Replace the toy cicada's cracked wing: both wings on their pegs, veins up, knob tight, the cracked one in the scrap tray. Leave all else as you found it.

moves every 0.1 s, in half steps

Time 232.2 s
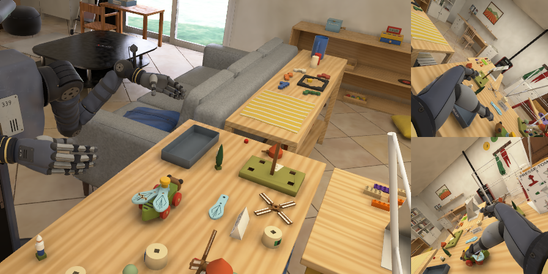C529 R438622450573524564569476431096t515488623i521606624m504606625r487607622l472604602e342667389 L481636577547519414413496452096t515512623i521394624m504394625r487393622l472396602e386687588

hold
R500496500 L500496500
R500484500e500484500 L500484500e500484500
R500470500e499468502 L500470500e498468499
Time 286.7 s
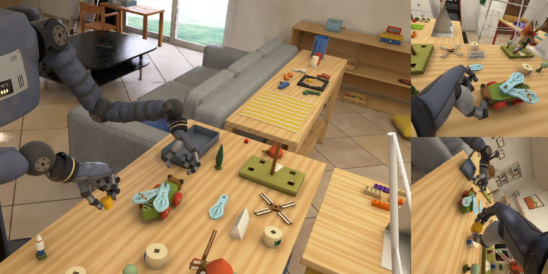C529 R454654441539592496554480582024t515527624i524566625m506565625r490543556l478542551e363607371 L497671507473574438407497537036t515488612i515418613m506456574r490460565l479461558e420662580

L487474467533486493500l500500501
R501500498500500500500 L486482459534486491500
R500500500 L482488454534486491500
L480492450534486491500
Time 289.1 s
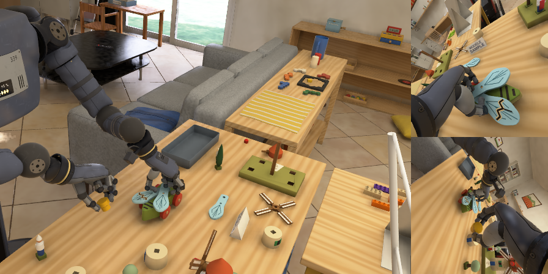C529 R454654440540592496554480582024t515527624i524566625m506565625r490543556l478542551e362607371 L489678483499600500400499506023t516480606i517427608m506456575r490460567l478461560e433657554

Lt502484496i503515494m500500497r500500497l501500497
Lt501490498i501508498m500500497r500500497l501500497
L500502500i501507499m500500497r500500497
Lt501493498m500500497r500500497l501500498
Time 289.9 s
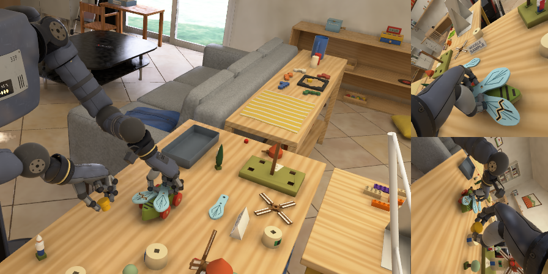C529 R454654440540592496554480582024t515528624i524567625m505566625r490543556l478542551e362607371 L489678483499600500400499506011t517472606i518435607m506456566r490460559l479461553e433657554

Lm500500497r500499498l500499498
L500502500
L500494500m500499498r499499498
L500484500
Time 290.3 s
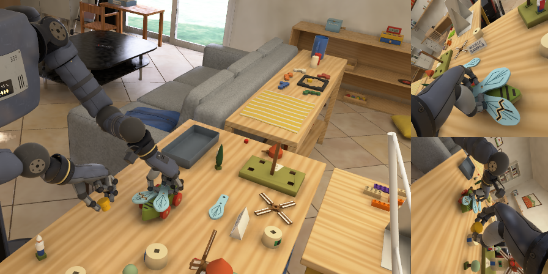C529 R454654440540592496554480582024t515528624i524567625m505566625r490543556l478542551e362607371 L489678483499600500400499506011t518471606i518435607m506456564r490459557l479460552e433657554

L500476500m500499499r500499499l500499499
L500472500
L500474500r500498499l500499500e516488499
L500478500e519486505
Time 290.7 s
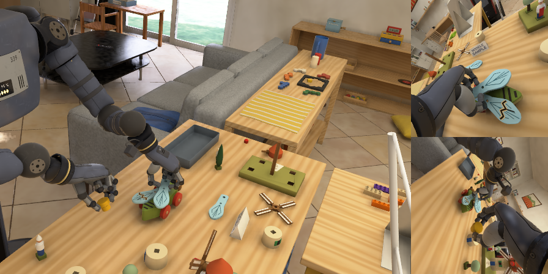C529 R454654440540592496554480582024t515528624i524567625m505566625r490543556l478542551e362607371 L489672483499600500400499506012t518472606i518435607m506455563r490458556l478459551e435656554

L499486502e512490504
hold
hold
hold
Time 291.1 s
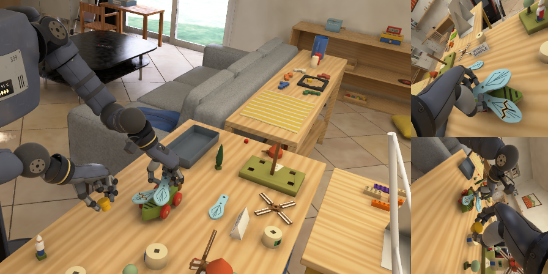C529 R454654440540592496554480582024t515528624i524567625m505566625r490543556l478542551e362607371 L489671483499600500400499506012t518472606i518435607m506455563r490457556l478459551e437654554

L523500487499500502500e514488491
L546500472e535470484
Rt503518495i499490497m500492497 L568502461499500502500e540460470
L578508457496500502500e530462457
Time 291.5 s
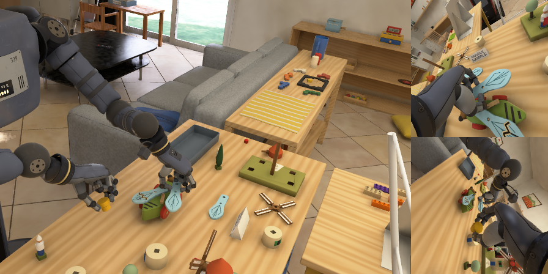C529 R454654440540592496554480582023t515528624i524567625m505566625r490543556l478542551e362607371 L500671477498600499400498506012t518471606i518435607m506455563r490457556l478459551e443649550

L577524458495500504500
L564546466
L539570479496500502500
L513584493
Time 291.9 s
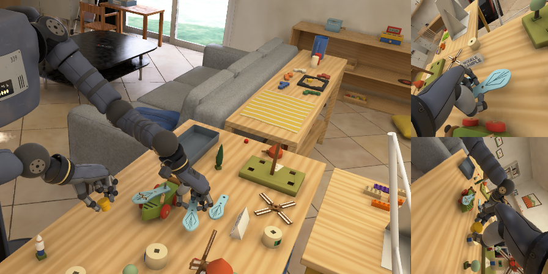C529 R454655440540592496554480582023t515528624i525567625m505565625r490543556l478542551e362607371 L511683470495600497400495506012t518471606i518435607m506455563r490457556l478459551e445645541

L502574501497500500500
L499554502
L497526500
L497510500
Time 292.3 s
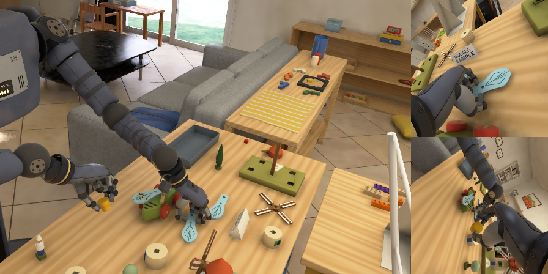C529 R454654440540592496554480582023t515528624i525567625m505565625r490543556l478542551e362607371 L511692471495600496400495506012t518471606i518435607m506455563r490457556l478459551e442648541

hold
hold
Lt500492497i501509496
Lt500497499i500503499
Lt500501500i500499500
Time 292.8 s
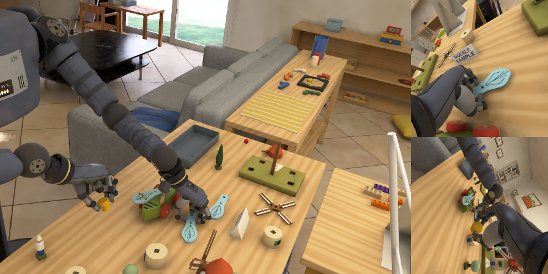C529 R454654440540592496554480582023t515528624i525567625m505565625r490543556l478542551e362607371 L511693471495600496400495506012t518472606i518435607m506455563r490457556l478459551e442648541

Lt500502500i500498500
Lt500504501i500496500
L500496500t500505501i500496500
L500478500500502500500t499505500i499496500m500501505r500502504l500500503
